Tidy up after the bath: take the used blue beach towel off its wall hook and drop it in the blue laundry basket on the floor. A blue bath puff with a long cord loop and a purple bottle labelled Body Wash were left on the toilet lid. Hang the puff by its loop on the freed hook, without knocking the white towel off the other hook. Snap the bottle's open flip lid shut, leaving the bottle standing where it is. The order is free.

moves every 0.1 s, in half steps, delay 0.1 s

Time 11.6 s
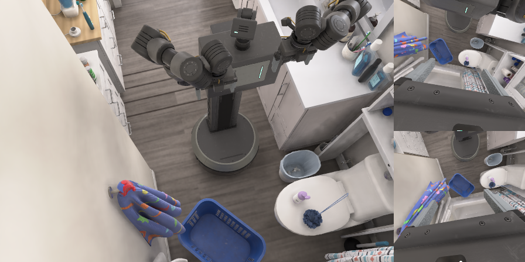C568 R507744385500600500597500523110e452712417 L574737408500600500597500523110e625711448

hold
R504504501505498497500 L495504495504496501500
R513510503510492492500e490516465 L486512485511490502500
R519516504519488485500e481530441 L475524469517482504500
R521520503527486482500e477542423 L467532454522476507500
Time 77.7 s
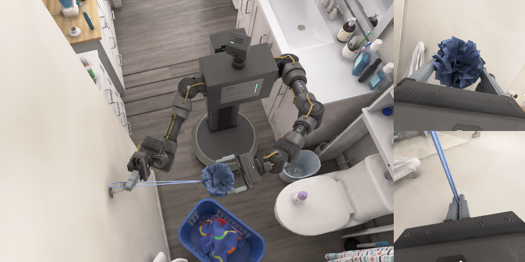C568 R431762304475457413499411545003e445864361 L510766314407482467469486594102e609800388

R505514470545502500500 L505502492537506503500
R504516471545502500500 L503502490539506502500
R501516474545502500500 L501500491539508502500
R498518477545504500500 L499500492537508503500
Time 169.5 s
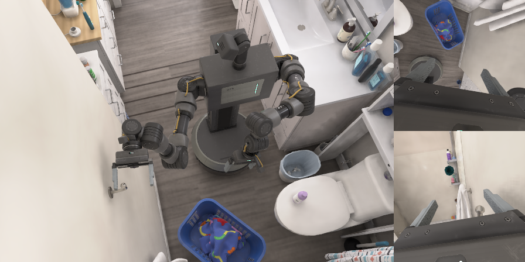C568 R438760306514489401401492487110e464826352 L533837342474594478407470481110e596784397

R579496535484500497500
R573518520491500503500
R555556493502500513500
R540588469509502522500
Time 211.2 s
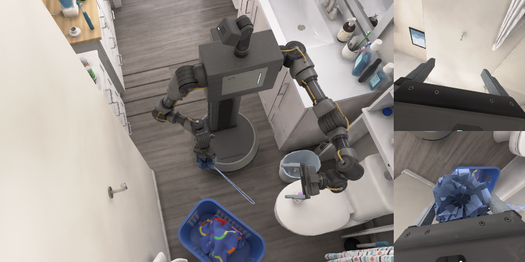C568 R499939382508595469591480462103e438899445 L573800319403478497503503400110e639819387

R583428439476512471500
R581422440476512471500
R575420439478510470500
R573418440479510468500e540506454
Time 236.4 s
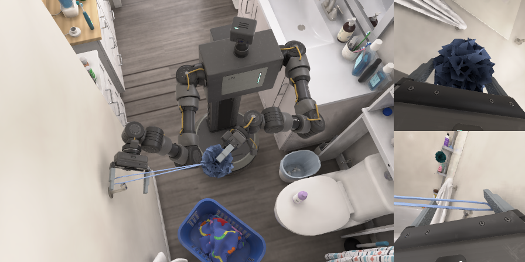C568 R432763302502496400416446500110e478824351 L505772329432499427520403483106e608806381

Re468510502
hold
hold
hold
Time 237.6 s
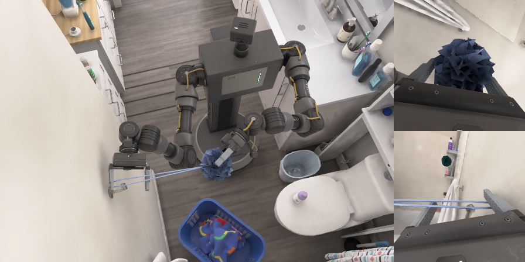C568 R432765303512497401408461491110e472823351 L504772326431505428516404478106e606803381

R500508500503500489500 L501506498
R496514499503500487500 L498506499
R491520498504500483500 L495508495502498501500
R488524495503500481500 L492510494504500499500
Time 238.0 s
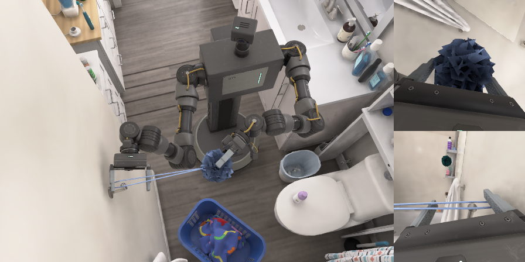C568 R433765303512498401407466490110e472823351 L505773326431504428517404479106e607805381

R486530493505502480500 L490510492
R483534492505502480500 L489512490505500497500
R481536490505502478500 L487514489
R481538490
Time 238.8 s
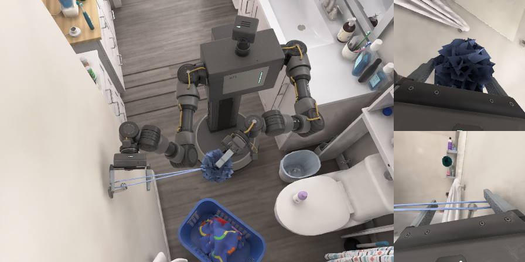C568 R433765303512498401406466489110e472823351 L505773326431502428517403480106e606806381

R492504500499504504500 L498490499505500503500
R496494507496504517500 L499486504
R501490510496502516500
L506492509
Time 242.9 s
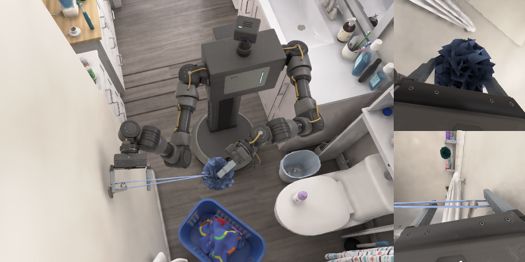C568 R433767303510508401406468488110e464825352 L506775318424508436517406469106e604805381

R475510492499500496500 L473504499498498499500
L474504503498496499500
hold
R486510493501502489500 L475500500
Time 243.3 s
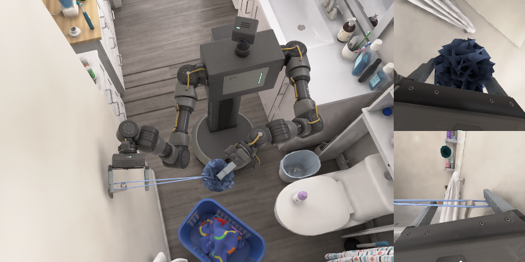C568 R431767303511508401407465487109e464825353 L505776318425507434517406470106e605807381

L473502501
R489512497500500494500 L476500502
R500510500498500499500 L482494503
R507508502497500503500 L486492503501504498500
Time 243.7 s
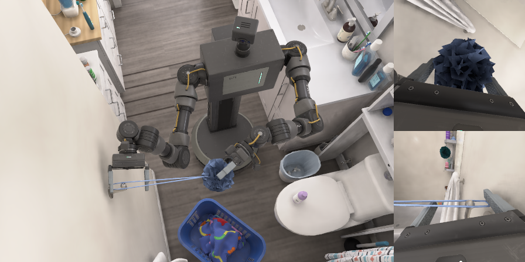C568 R431767303510507401407466488110e464825353 L506776318425508434517406470106e605806381

R507508502497500503500
L486498503
R500504502500500498500
R498504500 L486500503
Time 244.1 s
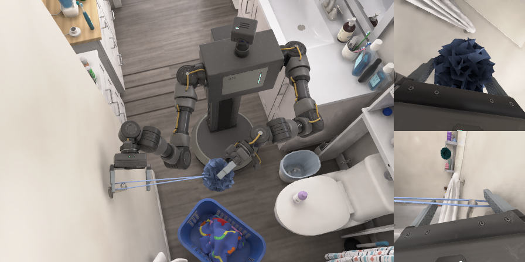C568 R433768304510505401408463489110e466826352 L506774318425509435516406469106e606804381

L486500503500502502500
R496504501 L486500503
L486500503
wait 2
R498500500500500494500 L490500502
R498496500502500491500 L495502503
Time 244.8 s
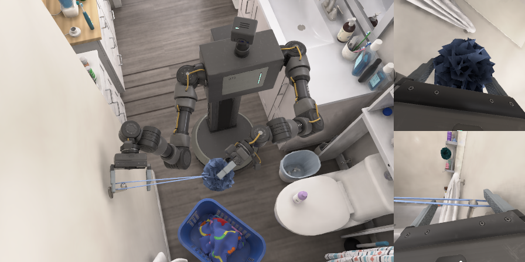C568 R433768304510505401408463488110e466827352 L506775318425509434516406469106e606804381

R498496500502500491500
hold
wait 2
R497500503
R496502501
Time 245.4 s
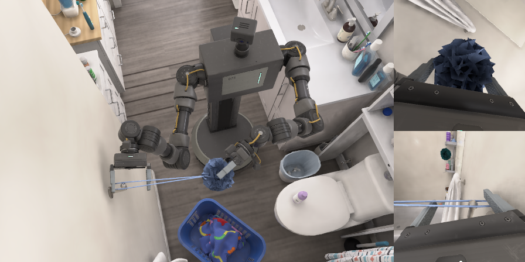C568 R433767304511506401406467488110e465826352 L506775318425509435516406469106e606805381

R496506499501500498500 L494500500
R496512499503500495500 L494502500
R493516498502500491500 L491504498501500498500
R491520496503500489500 L489506497501500496500
R489522497505500486500 L486510495
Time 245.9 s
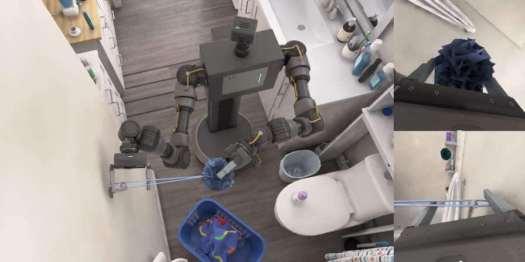C568 R433767304511506401406468488110e465826352 L506775318425509435516406469106e606804381

R485526498504502484500 L484512494503502495500
hold
hold
hold
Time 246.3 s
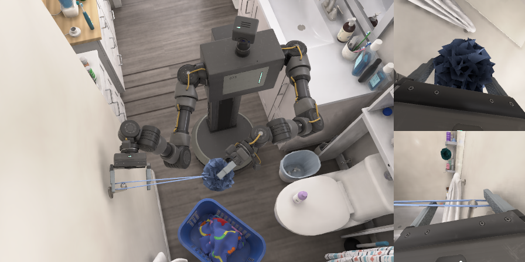C568 R433767304511506401406468487110e465826352 L506775318425508435516406469106e605805381

R484528496506502482500
R483528496 L483510496502502493500
R481530497503504481500 L478510495502502491500
R476530496503504479500 L472510497
R474530494502504477500 L467510500500502492500
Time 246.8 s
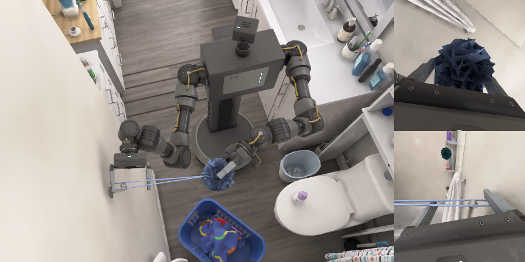C568 R433767304511506401406467487110e465826352 L506775318425508435516406470106e605805381

R469532493500504477500 L460510506500500492500
R469532491 L456508522502494491500
R466532490503506479500 L450508540502488491500
R466534488503506479500 L445508551502486491500
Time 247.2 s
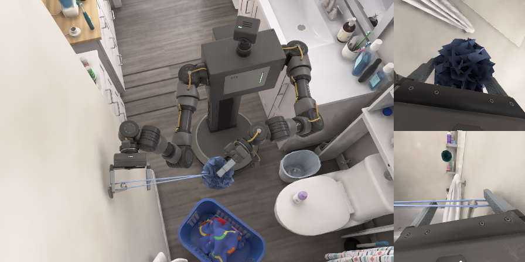C568 R433767304512504401406468487110e466825352 L505775321427508432517406471106e604805381

R468534488 L447506551502486491500
R477532489 L461506533502492493500
R484528494505504480500 L480508509502498493500
R493526498 L500508494
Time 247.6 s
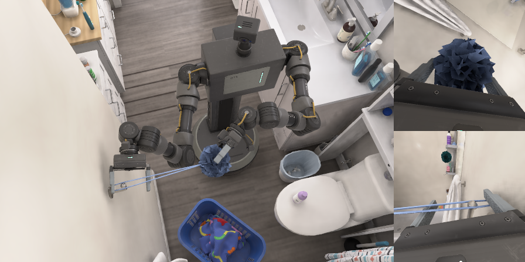C568 R433767303512503401406468488110e468824352 L503774331437508422519405475106e600802381

R502524500504504483500 L514508484
R502522501501502481500 L524510465500510494500
R503522503 L531512445500516492500
R505522503501502479500 L533512428498520492500
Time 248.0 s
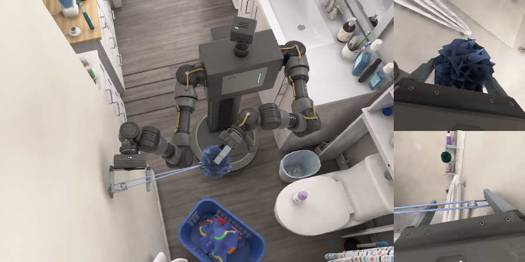C568 R433767303512502401406468488110e469825352 L504774329434507425518405475106e604804381

R504524501499502482500 L533510419498520492500
R504526499499502482500 L532508415496520493500
R503526497499502482500 L529508418496518493500
R499528494 L516508442499510494500
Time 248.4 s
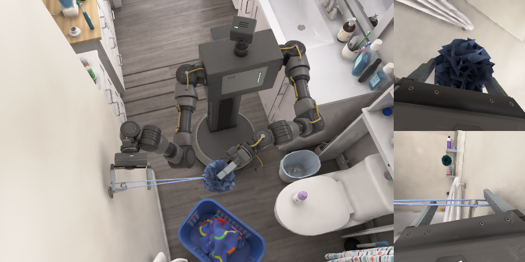C568 R433766305512498401405469489110e471825352 L506774315422506438512404476106e607805381

R492528492 L503510470
R483530490506502482500 L493510487503498495500
R479532491 L483510490
R477532491 L481510490503500495500
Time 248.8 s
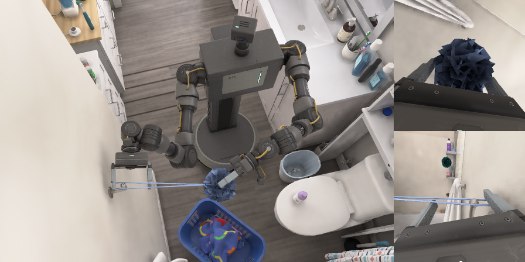C568 R434766305511496401405470490110e472825352 L507774309418505443510403477106e604803381

hold
R479532489505502480500
R477532489
hold
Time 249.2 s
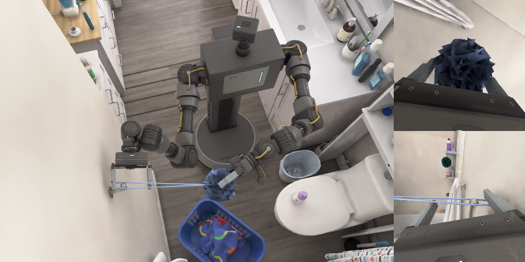C568 R434766305511496401405470490110e472825351 L507774309418505442510403477106e603803381

R475532490 L477512491503502495500
R469534491505502480500 L469512493
R465536490 L463512493502504493500
R461536491505504478500 L457512494
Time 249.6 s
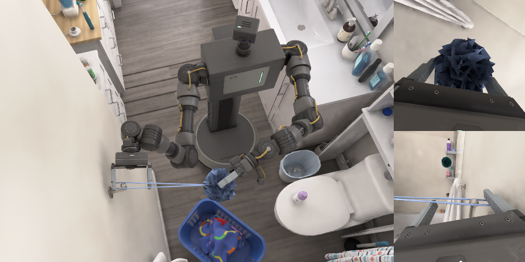C568 R434766305511497401405470490110e472825352 L507774309418505442510403478106e603803381

R460536490 L453514508502500493500
R459538486 L451514533502490493500
R459538484 L447514553502484493500
R458538482504504476500 L445514558502482493500
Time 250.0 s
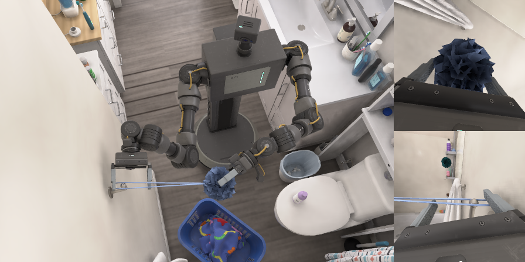C568 R433766305511496401405470490110e472824351 L507774312421505438511403478106e603804381

R458538480 L442514556501484496500
R460538479504504476500 L440514555501484496500e480486501
R462540479 L436514549501484496500e469478502
R463540476504504476500 L436514549503484495500e455478501
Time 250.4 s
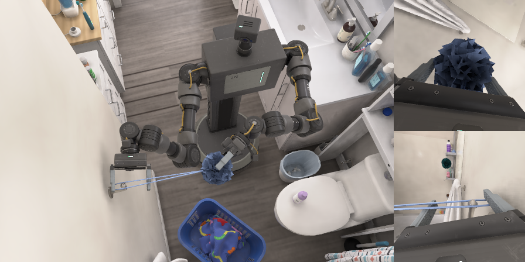C568 R433766304512495401405470490110e474822351 L504775327435504424516403481106e601804381

L439512534503490495500e455488503
R464542480 L445512510503498495500
R469540483 L461512493
R478536485505504480500 L477512489503504495500
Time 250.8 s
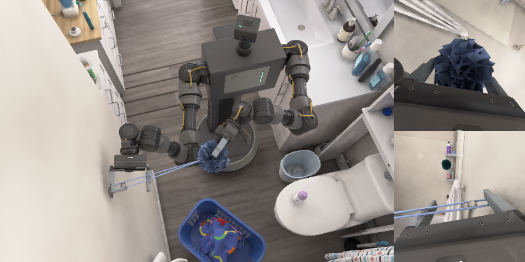C568 R433766303512494401405471491110e475821351 L502774335442504418517403483106e597803381

R489534488506502482500 L492510492501500496500
R498530492 L509508494
R500528494505502480500 L521506478501504496500
R503528495503500479500 L532508448499512494500
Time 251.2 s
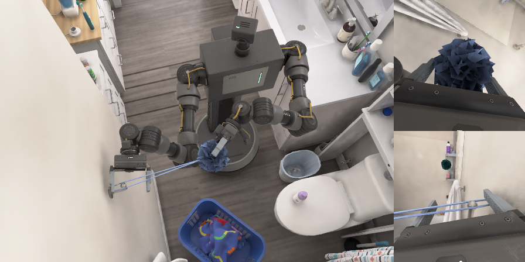C568 R433766303511494401405470491110e476822351 L502775335442504419517403483106e599804381

R503528497501500479500 L541508426498518492500
R505530495501500479500 L540506415498520492500
R504530493501500479500 L538506414498518490500
R504532491501500479500 L537504412496518491500
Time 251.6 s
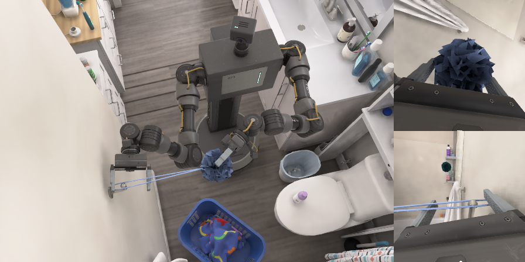C568 R433766304511490401404472492110e479822351 L505774324430503428513402484106e608806381

R503532489501500481500 L535504425498512492500
L529508451
R498534484 L520510472503496495500
R492534484 L509512479
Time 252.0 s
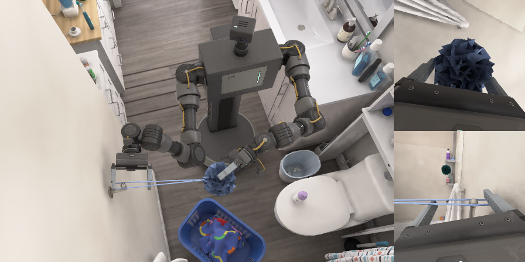C568 R433766305511486402404472493110e482822351 L507772314422502438508401487106e608805381

R485536483507500480500 L497514482503498495500
R479538483 L487514483
R477538481 L481514484503500495500
R477538481 L482514486
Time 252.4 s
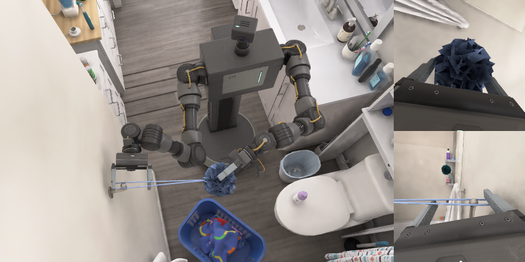C568 R433766305511486402404472493110e481821351 L507772313422502437508401487106e606804381

R475538482 L480514487
hold
hold
R477538481514500484500 L482514492512500497500
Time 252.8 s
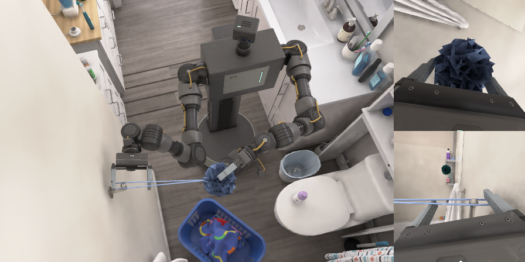C568 R433766305511487401404472493110e480821351 L507772313422502437508401487106e606804381

R480536480524498488500 L481512499522500496500
R485536481530498488500 L480512503531500498500
R491536480530498488500 L480512503533500500500
R493536479524498488500 L483512504535500501500
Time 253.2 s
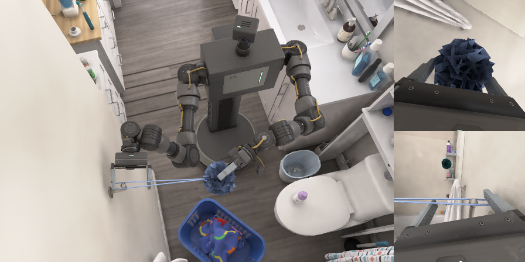C568 R433766305511497401405470490110e472825352 L507772315423507437509403478106e605802381

R493534479518498489500 L481512507539500500500
R491532482514500488500 L481512507542500502500
R491532482508500490500 L479512507542500502500
R490530484506500490500 L480510509542500504500
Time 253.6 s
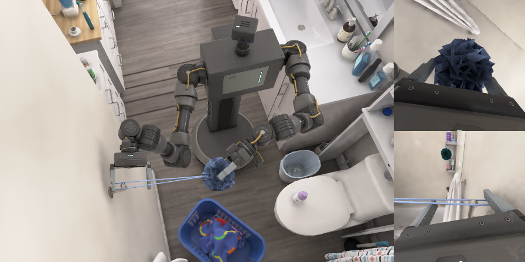C568 R433767305511507401406468487110e464826352 L506772318424519438512410457106e602796382

R488528486503500489500 L480510511542500504500
R489528488503502489500 L479510507540502504500
R488526493503502489500 L480508503538504505500
R486526495503502489500 L482508503538506505500
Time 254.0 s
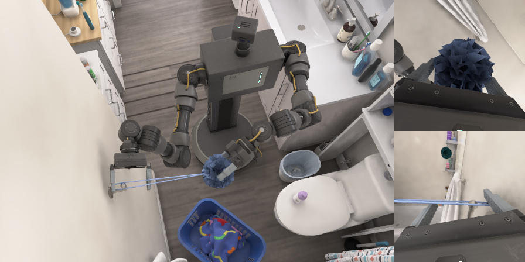C568 R433767304511507401407465488110e465826352 L506772321424531443516424437106e598790384

R487524497503502489500 L481508505538506505500
R485524500503504487500 L481508505534504504500
R486522502503504487500 L481506507530504503500
L481506507521504503500
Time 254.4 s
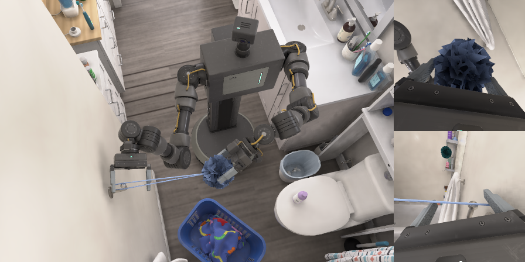C568 R433767303510507401409461488110e465826352 L506773321422540452517439422106e594783386

R484522504
L481506505508504500500
hold
hold
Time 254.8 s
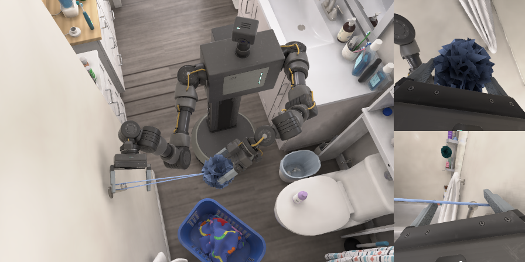C568 R433767303510507401409461488110e465826352 L506773322421542455518445418106e592781387

R484522504
hold
R481522507502506483500 L479506505506504499500
R478524510 L476506510510504498500
R476524510 L471506516514502498500e484470510
R473526509 L469506522516500500500e488470511
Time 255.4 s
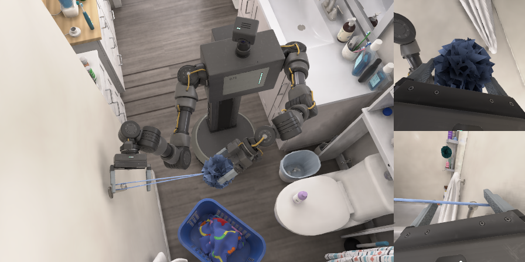C568 R433767303511507401409461488110e465826352 L506773322421542455518446418106e591780387

R473526509502508483500 L466504527519500501500e488476509
R475526506 L464504530521498503500e485482506
R473526507 L462504530522498505500e486484503
R473526509502508483500 L463506526517500504500e486490503
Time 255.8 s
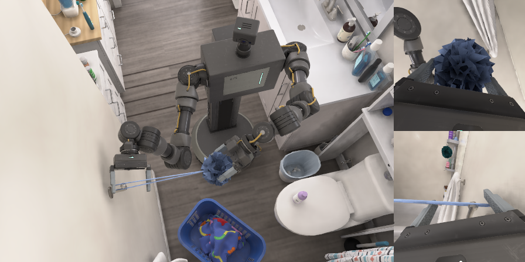C568 R433767303511507401409460487110e465825352 L505772325423546456522454414106e592777388

hold
R472526511
hold
hold
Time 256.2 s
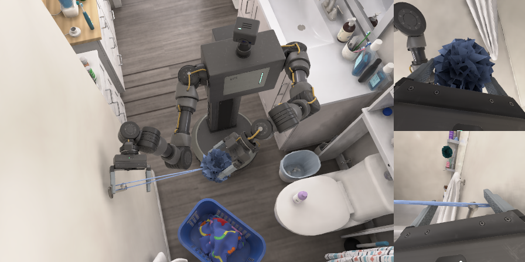C568 R433767303511507401410459487110e465825352 L505772327423547457524459412106e592776389

R472526511505510480500 L466506511498504499500
R468524512 L460504514487502497500e509504494
R466526513507512480500 L458504513476502494500
R466526513507512478500 L456504513469502491500
R466526513507514478500 L456506513468500490500
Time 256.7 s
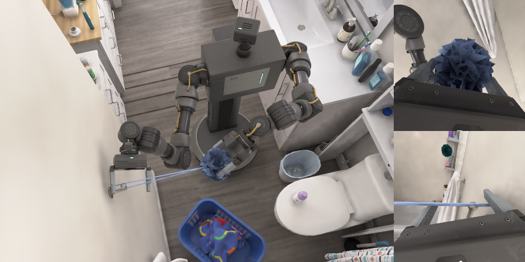C568 R433767303510509401409460487110e463825352 L504772328424544452525451416106e595778388

R467526508508514475500 L456506513470500489500
R469526506507514471500 L457506511473502490500
R470526504504514468500 L458508507477502489500
R470528504504512468500 L458510505479502489500
